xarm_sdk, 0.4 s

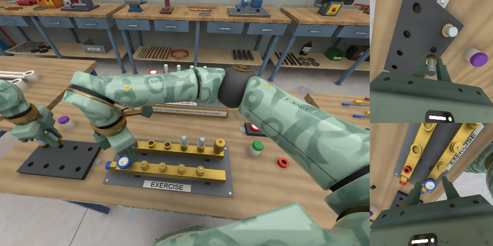R 374 96 1007, 0 0 -100, -90 -44 0, 53. L 526 375 947, 0 1 -100, 100 -2 0, 26. Base. Head -14 50. Camera 137 -17 1381, 62 -15 -77, -24 -97 0
right.set_servo_cartesian([374.1, 95.6, 1007.2, 179.9, 0.0, -63.8])
right.set_gripper_position(406)
left.set_servo_cartesian([525.6, 375.3, 946.7, 179.9, -0.5, 89.0])
left.set_gripper_position(197)
base.move(0.0, 0.0, 0.0)
head.move(-13.8, 49.9)

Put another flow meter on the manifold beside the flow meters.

right.set_servo_cartesian([384.3, -0.6, 1035.1, 179.9, -0.2, -62.9])
right.set_gripper_position(444)
left.set_servo_cartesian([500.6, 292.2, 983.6, 179.6, -0.6, 112.6])
left.set_gripper_position(128)
base.move(0.0, 0.1, 0.0)
